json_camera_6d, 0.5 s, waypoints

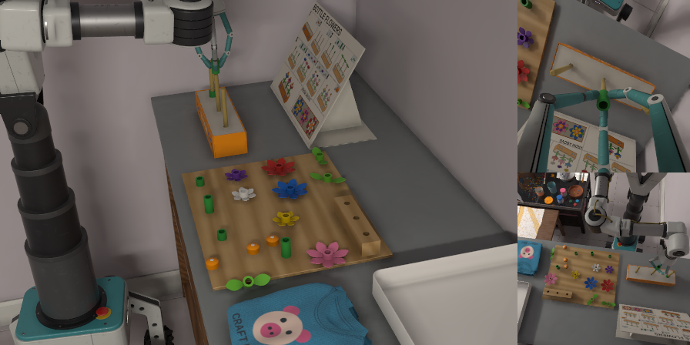R -117 -288 1862, 5 85 52, -12 -51 85, 15, tips 0 -14 199, 12 7 199, -12 7 199. Base. Camera 1709, -5 -86 -52
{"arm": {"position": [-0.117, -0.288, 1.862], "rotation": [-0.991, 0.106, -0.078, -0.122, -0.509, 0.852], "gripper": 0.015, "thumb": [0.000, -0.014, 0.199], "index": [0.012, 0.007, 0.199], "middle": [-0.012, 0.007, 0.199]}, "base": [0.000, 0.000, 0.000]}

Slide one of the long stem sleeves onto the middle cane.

{"arm": {"position": [-0.114, -0.239, 1.893], "rotation": [-0.991, 0.107, -0.078, -0.122, -0.510, 0.852], "gripper": 0.001, "thumb": [0.000, -0.005, 0.196], "index": [-0.002, 0.002, 0.194], "middle": [0.002, -0.001, 0.193]}, "base": [0.000, 0.000, 0.000]}
